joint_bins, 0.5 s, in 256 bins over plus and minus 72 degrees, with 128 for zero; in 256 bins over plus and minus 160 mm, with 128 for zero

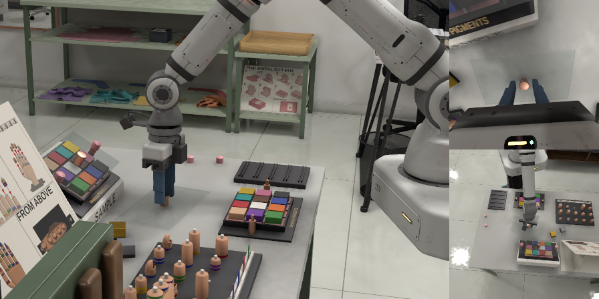R joints 10 43 98 0 39 20, 615 -95 16, 0 0 -100, -50 -87 0, 35. Torso joints 481. Camera 744 1344 606, -16 -93 -32, -99 16 3

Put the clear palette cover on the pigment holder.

128 129 128 128 127 128 61 128
